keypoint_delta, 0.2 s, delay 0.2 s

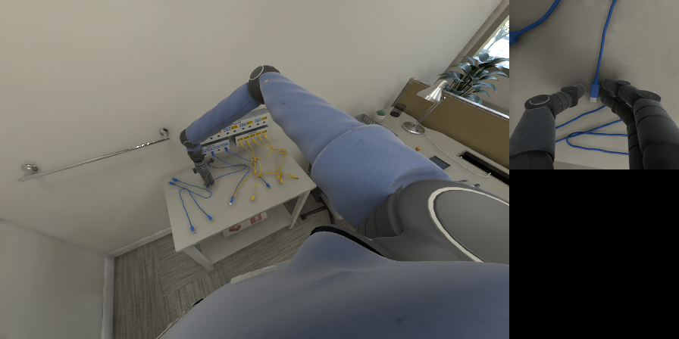R -302 884 614, 0 100 0, 64 0 -77, 27, tips 0 -27 178, 15 23 179, -15 23 179. Base. Head -27 51. Camera 910, 0 78 63, 100 0 0

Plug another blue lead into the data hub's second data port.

R500508500503500495496500503t500504498i500499500m500499500 B500500500
